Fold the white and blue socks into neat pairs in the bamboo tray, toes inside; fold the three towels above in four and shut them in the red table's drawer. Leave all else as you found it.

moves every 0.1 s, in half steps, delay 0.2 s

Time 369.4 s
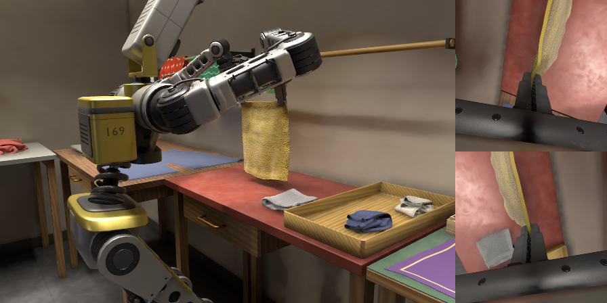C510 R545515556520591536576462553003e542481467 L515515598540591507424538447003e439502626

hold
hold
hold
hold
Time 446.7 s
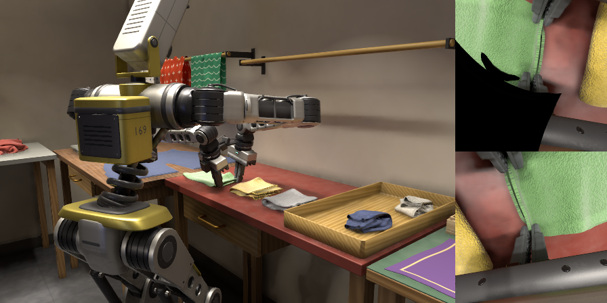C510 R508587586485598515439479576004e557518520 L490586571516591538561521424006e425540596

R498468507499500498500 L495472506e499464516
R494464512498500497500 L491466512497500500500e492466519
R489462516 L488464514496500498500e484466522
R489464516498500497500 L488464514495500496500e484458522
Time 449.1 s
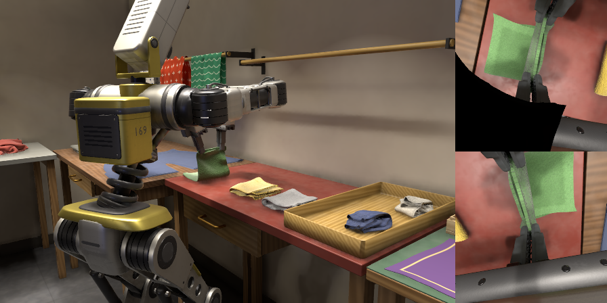C510 R492561607496600502438496578004e536505548 L474561593526593525563504422005e397523611

hold
R489510516498502497500e479496516 L487510515497502500500
R479518529498504497500 L475518529496504498500
R474520535496504495500 L468522537495506496500
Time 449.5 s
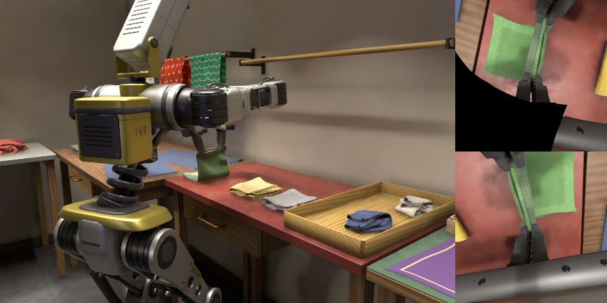C510 R491562608496600501438497579004e534505549 L473561594526593525562504422005e395523611

R476522534496504495500 L471520535495506496500
R477528533498504497500 L473528533496502498500
R477536533498502497500 L474536532496500498500
R480538533498500497500 L476540531496500498500
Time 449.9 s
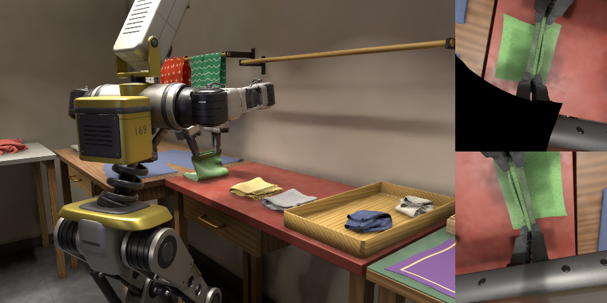C510 R485567615499600498440501580004e525508555 L467566601529593521560500420005e383526611

R480538530498500497500 L477540530495500496500
R484536525498500497500 L481538525
R489534519498500497500 L486534518
R491530514 L488532514499500498500
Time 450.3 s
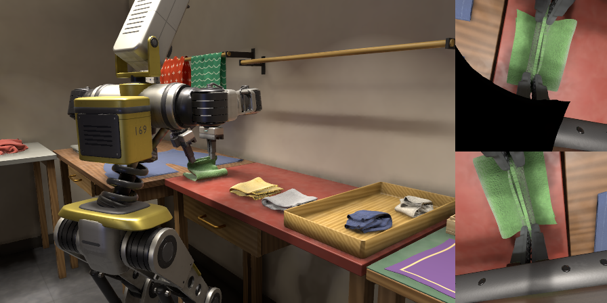C510 R481575621501600496440504580004e514513560 L462575608531593518560496420005e375530609

R491530514499500498500 L490532513497500500500
R491530512 L490532510
R494530509 L493530508
R498518504 L495520504
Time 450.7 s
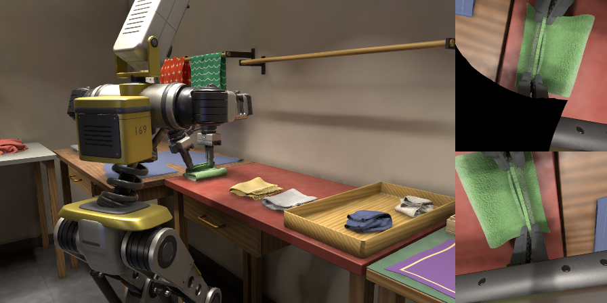C510 R479581624501600495440505580004e508517562 L461581611531593518559495420005e371533608

hold
hold
hold
R500502503500500500510 L498504501498500501510
R498502504499500498513 L497504502498500501513
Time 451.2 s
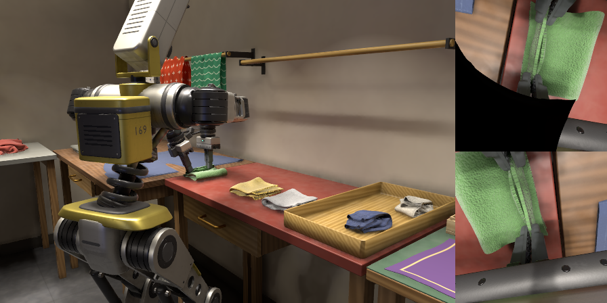C510 R479584625502600495440505580004e507518562 L460583611532593518559495420005e371534607

R496504505 L495504504
R495502506500500500509 L496500505499500498508
R496502505 L496500505
R495500506 L496502505500500500500
